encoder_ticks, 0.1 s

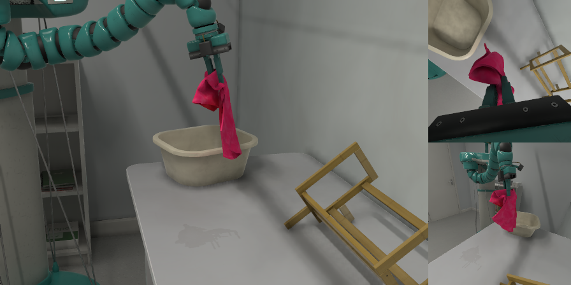R joints -65 34 26 8 -8 -39 81, 727 98 366, 22 10 -97, 93 28 24, 10. Torso joints 640. Camera 1443 -1121 612, -49 82 -29, 86 51 1
1313,2439,2342,2140,1955,1607,2965,10,640

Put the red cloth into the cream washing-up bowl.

1306,2444,2331,2149,1947,1597,2985,5,640
